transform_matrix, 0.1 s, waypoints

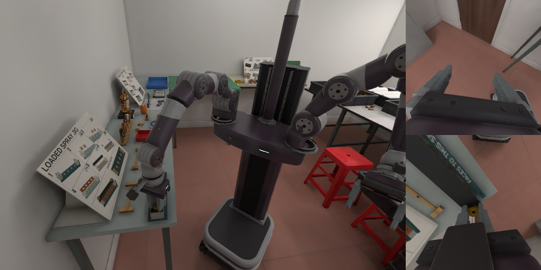R 558 -160 71, 0 0 -100, -25 97 0, 24. L 261 435 182, 73 -13 -67, -29 -95 -13, 94. Base. Camera 860 229 650, -72 -48 -51, -58 82 4
right matrix: -0.968 -0.251 0.000 0.558 -0.251 0.968 -0.001 -0.160 0.000 -0.001 -1.000 0.071; gripper: 0.024
left matrix: 0.616 -0.287 0.734 0.261 -0.290 -0.948 -0.128 0.435 0.733 -0.134 -0.667 0.182; gripper: 0.094
base: 0.000 0.000 0.000

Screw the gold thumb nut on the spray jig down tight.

right matrix: -0.965 -0.263 0.005 0.559 -0.263 0.965 -0.004 -0.160 -0.004 -0.005 -1.000 0.071; gripper: 0.035
left matrix: 0.615 -0.287 0.735 0.261 -0.291 -0.948 -0.127 0.434 0.733 -0.136 -0.666 0.182
base: 0.000 0.001 0.000
